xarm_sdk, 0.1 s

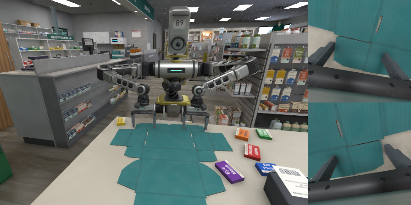R 387 -186 15, 18 3 -98, 0 -100 -3, 110. L 385 104 15, 18 -3 -98, 1 -100 3, 110. Base. Camera 1165 -59 446, -93 -8 -35, -8 100 0
right.set_servo_cartesian([387.0, -186.4, 15.2, -178.4, -10.3, -0.3])
right.set_gripper_position(850)
left.set_servo_cartesian([385.0, 103.7, 15.2, 178.4, -10.1, 0.9])
left.set_gripper_position(850)
base.move(0.0, 0.0, 0.0)

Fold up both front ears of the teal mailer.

right.set_servo_cartesian([385.6, -178.3, 21.2, -176.9, -10.0, -0.1])
left.set_servo_cartesian([384.6, 96.8, 22.2, 176.9, -10.0, 1.1])
base.move(-0.1, 0.0, 0.0)
